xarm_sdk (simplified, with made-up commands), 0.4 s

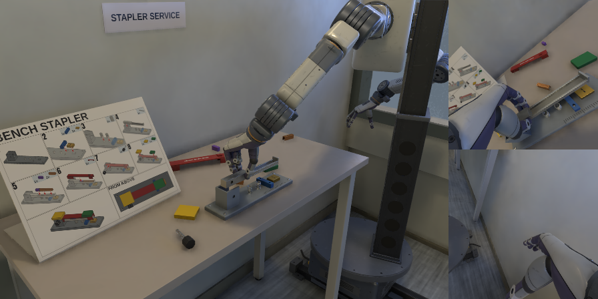R 101 -380 710, 0 0 -100, 97 26 0, 96, tips 15 -12 123, 21 106 124, 4 106 125, -13 107 122, -28 104 102. L 307 742 889, 1 1 -100, -94 33 -1, 15, tips 15 -31 124, 23 -61 125, 6 -61 125, -10 -43 56, -22 -42 51. Base. Camera -40 1607 1339, 39 -84 -38, -91 -42 0
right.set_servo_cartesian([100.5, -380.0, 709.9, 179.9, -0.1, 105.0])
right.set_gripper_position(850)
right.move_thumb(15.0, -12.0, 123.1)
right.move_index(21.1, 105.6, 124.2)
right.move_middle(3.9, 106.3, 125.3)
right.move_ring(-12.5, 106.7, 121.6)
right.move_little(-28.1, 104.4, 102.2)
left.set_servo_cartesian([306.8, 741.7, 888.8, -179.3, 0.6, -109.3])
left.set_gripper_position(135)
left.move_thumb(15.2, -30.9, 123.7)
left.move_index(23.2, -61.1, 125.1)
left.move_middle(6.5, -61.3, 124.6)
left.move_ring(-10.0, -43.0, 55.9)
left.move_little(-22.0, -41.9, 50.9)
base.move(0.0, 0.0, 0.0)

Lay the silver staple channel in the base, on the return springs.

right.set_servo_cartesian([100.4, -380.1, 709.8, 179.9, -0.1, 105.0])
left.set_servo_cartesian([307.0, 741.8, 883.2, -179.6, -0.5, -109.8])
left.set_gripper_position(3)
left.move_thumb(18.1, -56.0, 113.7)
left.move_index(21.8, -47.3, 119.7)
left.move_middle(5.2, -49.7, 119.3)
left.move_ring(-10.1, -43.2, 55.8)
left.move_little(-21.4, -41.5, 51.2)
